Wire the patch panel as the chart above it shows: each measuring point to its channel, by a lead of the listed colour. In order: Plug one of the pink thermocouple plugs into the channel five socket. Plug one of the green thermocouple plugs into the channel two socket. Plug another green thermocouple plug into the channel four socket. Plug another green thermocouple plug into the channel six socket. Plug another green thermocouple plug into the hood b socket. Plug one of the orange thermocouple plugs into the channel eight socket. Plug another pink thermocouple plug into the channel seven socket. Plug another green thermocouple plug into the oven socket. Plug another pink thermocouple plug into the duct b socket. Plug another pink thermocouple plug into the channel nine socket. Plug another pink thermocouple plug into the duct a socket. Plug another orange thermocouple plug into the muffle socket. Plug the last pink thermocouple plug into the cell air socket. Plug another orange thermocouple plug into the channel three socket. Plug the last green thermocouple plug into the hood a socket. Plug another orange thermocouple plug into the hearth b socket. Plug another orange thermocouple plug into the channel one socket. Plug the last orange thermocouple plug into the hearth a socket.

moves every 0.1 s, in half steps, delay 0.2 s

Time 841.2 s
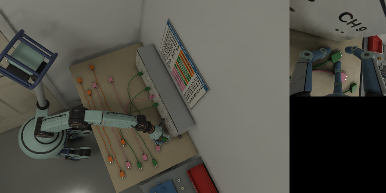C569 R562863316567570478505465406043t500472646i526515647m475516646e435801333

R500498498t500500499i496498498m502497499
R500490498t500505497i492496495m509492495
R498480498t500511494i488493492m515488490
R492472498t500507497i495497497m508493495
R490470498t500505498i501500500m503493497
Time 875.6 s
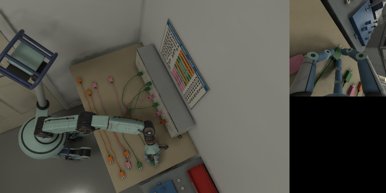C569 R544863280522571433428465440023t500482647i515509647m482514648e444811329

R498476500t500509495i492495494m513491493
R498472502t500505498i500500499m505494497
R498470504i504503502m501492498
R498474504m501491498
R498480504
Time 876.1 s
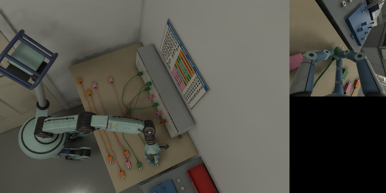C569 R544858280521571433428465440017t500480646i508505641m485513645e444811329

R500486502
hold
hold
hold
R497478518500496498500
R493458536500490498500
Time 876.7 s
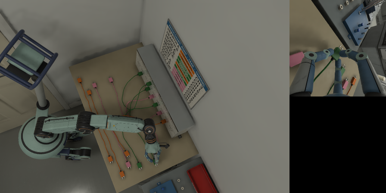C569 R544854281521571433428465440020t500479646i511507643m482512646e444811330

R488452554500478500500
R486460562500466500500
R484466565500462500500t500506497i499499500m506493497
R484470565500460500500t500508496i497498499m507491496
R488474562502460500500t500510496i495497498m509490495
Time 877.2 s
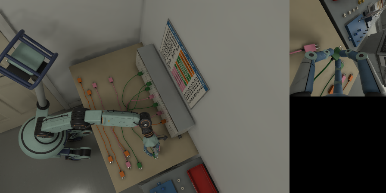C569 R542846291532571437438465429020t500479646i511507643m482512646e435801333

R488476562502460500500t500511495i495497497m511489493
R488480558502462500500t500512495i494497497m513488493
R488482558502462500500t500513494i495497496m515486491
R488482556502460500500i496498498m513486492
R490482556502460500500i498499499m512485492
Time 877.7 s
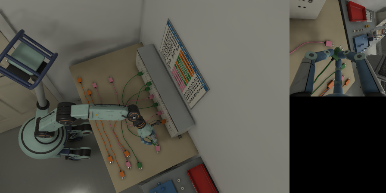C569 R539839309553571453468465412015t500481645i506504640m483512646e419789335

R490484556502460502500m511484492
R490486556500462502500
R490486558500460500500
R490486558502460500500
R490486558502460500500m510483492
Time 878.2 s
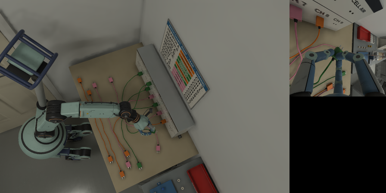C569 R537834325566571475502465406012t500481645i502502638m485513645e409783335

R492486560502460500500
R494488562502460502500
R494488564502462502500
R496488572502460500500
R499488576502462500500
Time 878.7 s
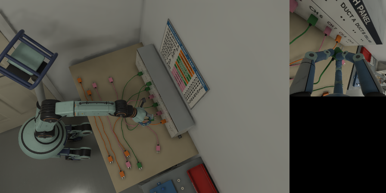C569 R535830342570571501535466413012t500481645i502502638m484513645e404781335

R506492574500468500500m510482492
R514496568500476502500
R522498549502488502500t501511495i503501502m507484494
R523500529t501506497i508504505m502489497
R514500514t501505498i509505505m501491498
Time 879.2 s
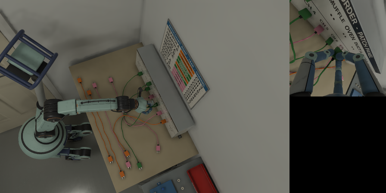C569 R536828362566572522560466427012t500481645i502502638m484512646e408782337

Rm503492497
R500500500500500498500m506493497
hold
R500500500
R500498500498498500500
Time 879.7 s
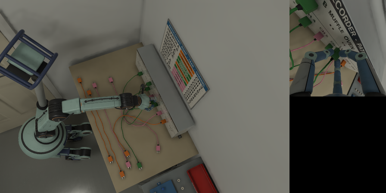C569 R539828366566571523561467428021t500480646i511506643m480510647e412784338

R502496504490494498500
R506496508482492497500
R508498508484494499500t500505498m507494497
R508500506
R508500504
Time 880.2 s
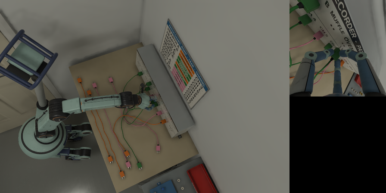C569 R540827367566572521563461433021t500480646i511507643m480511647e412785338

R508498504
R510500504
R510502504
hold
R502500502m508494496
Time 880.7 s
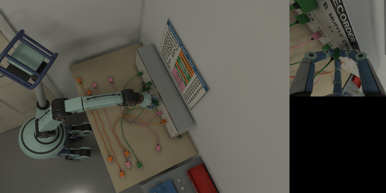C569 R542827368566573519564459435021t500480646i511507643m481511646e415786339

Rt500506498i499499499m509494496
Rt500505498i500500499m508495496
R502500500502500500500t500508497i496498498m511492495
R506502502506496500500t500514493i489494494m519487489
R510504504510494498500t500521489i482490488m527483482
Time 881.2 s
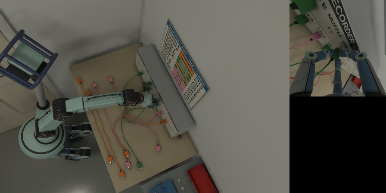C569 R543827368566573519564459435020t500480645i511506642m481511646e416787340

R516504505510494498500t500523487i482490486m530480478
R518504509510494500500t500523486i487492489m531477475
R522506511t500524486i492495495
R522506511i496498499
R516506509t500524486i495497497m531479476
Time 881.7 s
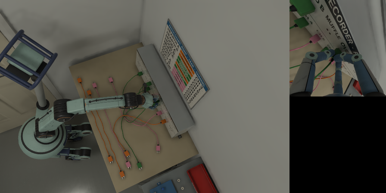C569 R544828369565571527567464435012t500483644i496498633m483512645e418788339

hold
R516506507
hold
hold
hold
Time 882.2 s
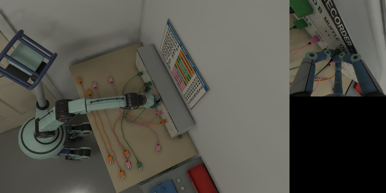C569 R545828370565571528567464435013t500482645i495497632m483512645e420789339

hold
R508504504t500518490i497499499m525484484
R502502502t500506497i499499500m509494496
R500500500500498498500t500499500i501500500m499500500
R496500498t500497500i502501500m497501500
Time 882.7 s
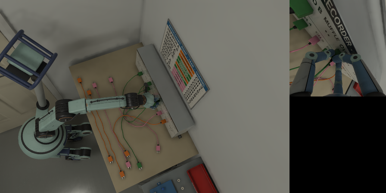C569 R545828370565571528567464435014t500482645i495497632m484513645e419789339

R486498494t500496500i504502501m496502500
R478494489t500491501i518511509m492502500
R469476477500504500500i522513512m492501501
R465460467500512500500t500495501i521513511m497500501
R467450459500524500500i514508507m500499501
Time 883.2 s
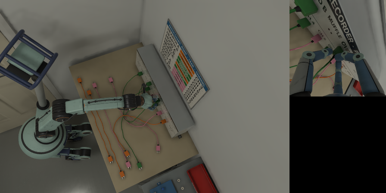C569 R542827368565570528567464435023t500474645i505502637m477515646e416786338

R474446451500534500500i508505504
R482452447500538502500i505503502
R488460444500538502500
R494468444500540500500
R496476440500540500500
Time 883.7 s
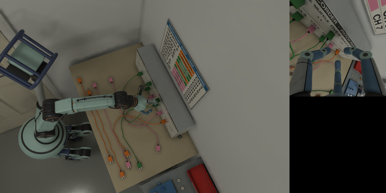C569 R535814355570570511548464420040t500471646i523513646m476515647e406781336

R500488442500540500500
R506498442498540500500
R508510444498540500500
R510518444500540500500
R512524448500540500500
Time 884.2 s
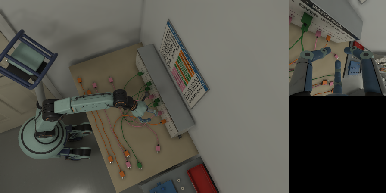C569 R534810338569571485516465408041t500471646i524514647m476514647e406781336

R514530453498540502500
R517534457498540500500
R517540459500540500500
R517544461500540500500
R517548465500538500500
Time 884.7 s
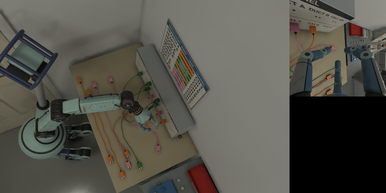C569 R538817324559571461481465408041t500471646i524514647m476514647e414786338

R517550469498538500500
R519552469498540500500
R521556473500538500500
R519560475500538500500
R521566475498540500500
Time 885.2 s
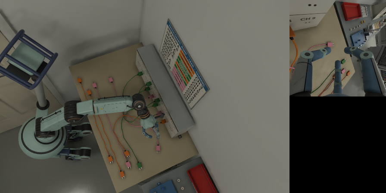C569 R542831315541571443450465421041t500471646i524514647m476514647e429796340

R523570477500538500500
R521570481500530500500
R518568485498524500500
R512558492498514500500
R508544496
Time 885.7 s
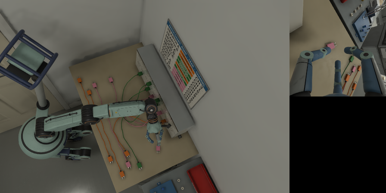C569 R547849308521571433427465441041t500471646i524514647m476514647e447816341

R502520498
hold
R502500500
hold
hold
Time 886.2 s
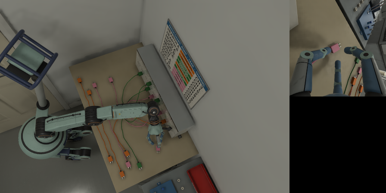C569 R548856307518571432425465444041t500471646i524514647m476514647e451823342

R508506488
R517512475
R517520473
R511524480
R506524488
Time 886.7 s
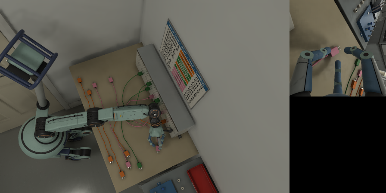C569 R550858304518571432425465444041t500471646i524514647m476514647e453826340

R502524494
R500518498
R498512498
R500512498t500499501m499500500
Rt500509501i490494500m509494500
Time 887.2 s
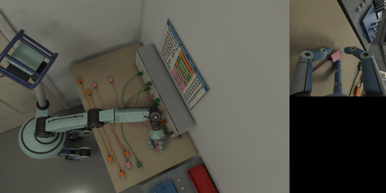C569 R551863302518571432425465444039t500473645i524514647m477514646e454827339

hold
R500506498t500510501i489494500m509493500
R500498498t500500499i498499498m502496498
R500490498t500505496i493496494m510491493
R500480498t500510494i489493492m516487489
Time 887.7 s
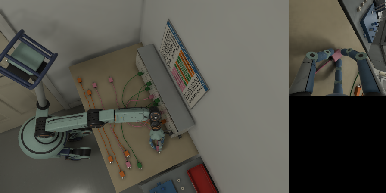C569 R551863301518571432425465444023t500481647i514508647m482514648e453827339

R500472498t500507497i495497497m507492495
R500470496t500505498i502501501m502492498
R500472494m500491499
R500478494m501491498e520550499
R500486498i501501501e520548499
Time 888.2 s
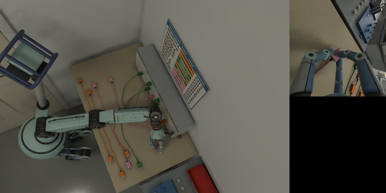C569 R551857301518571432425465444018t500479646i509505642m485513646e455830339

R500494500t500506498i499500500m505492496e510526500
Rt500505498i500501500m505492497
hold
Rm504492497
hold
R500496500e494490498
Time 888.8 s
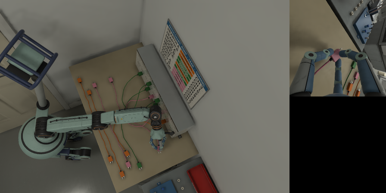C569 R551854300518571432425465444020t500479646i511507643m483512646e458838339

R496482500500494500500e474428497
R488468502500488500500
R480462507500478500500t500507497i498498499m506491496
R478466513500468500500t500509496i496497498m508490494
R476468515502462500500t500510496i495496497m510489494
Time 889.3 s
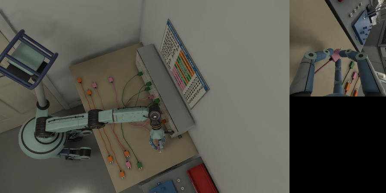C569 R550851300520571432427465441021t500479646i511507643m482512646e453825338

R476472515502460502500t500511495i494497497m512488493
R479476517502462502500t500512495i494497497m513487492
R481478519502462500500t500513494m513485491
R483476519500462500500
R485478519500462502500i499499499
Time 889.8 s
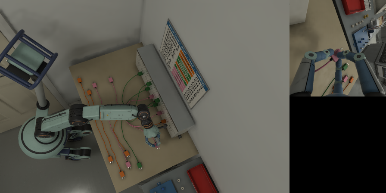C569 R545843304541571443451464421014t500480645i504503640m485513646e433799336

R489480520500462502500
R489482520500462500500m511483491
R489482522500462500500
R491482524502462500500
R495482524502462500500
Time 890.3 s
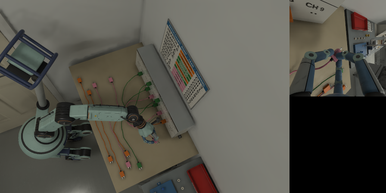C569 R542838311559571460482463409012t500480645i503502638m485513645e418788335

R495484524500462502500m510482492
R497486524500460502500t500511495i501501501m508483493
R499486526500460500500t501510496i504502502m505485495
R501486526500462500500t501511495i502501501m507484493
R503488530500462500500t501508497i505503503m504488496
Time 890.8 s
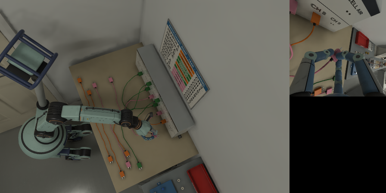C569 R541833318568571483516463408012t500480645i503502638m484512646e411784333

R505490530500460500500t501506498i506503503m503491497
R507490528500460500500i505503503
R511490530498460500500t501507497i501501500m507490495
R515492530498460500500t501509496i497498498m510489494
R519494529500462500500t501506498i501501501m505492497
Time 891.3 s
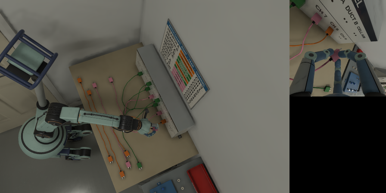C569 R542830326570571508547463420019t500479646i509505642m481511646e411784332

R523494531500462500500t501506497i501500501m506491496
R525496527500466500500t501508497i499500500m508490495
R525498523500470500500t501507497i500500499m507491496
R527500519502482500500t501506497i501500500m506491496
R529500519t501505498i503501501m504492497
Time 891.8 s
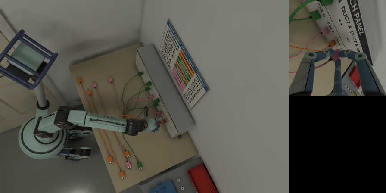C569 R547828335563572531572462441019t500479646i509505642m481511646e422790329

R518500513500498498500
Ri501501501
hold
hold
R510498502502500502500m506493497
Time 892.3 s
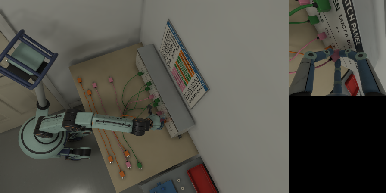C569 R552828339560571536576462448021t500479646i511506643m481511646e429796328

R516498503502500506500
R516500503
R512500506
R508500506
R508502504
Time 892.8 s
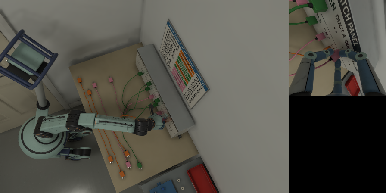C569 R555828339558572537577465447021t500479646i511506643m481511646e433800328

R506500502
hold
Rt500506497i499499499m507494496
Rt500508497i497498499m509493496
Rt500510496i495497497m511492494
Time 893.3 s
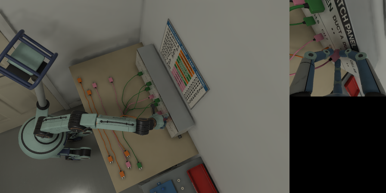C569 R556828340558572537577465447021t500479646i511506643m481511646e435801328

Rt500511496i494497497m512490494
Rt500512495i494497497m514488492
Rt500515492i492495494m519485488
R506502504500508498500t500524486i484491487m529479478
R510502506502516498500t500525485i485491487m530478476
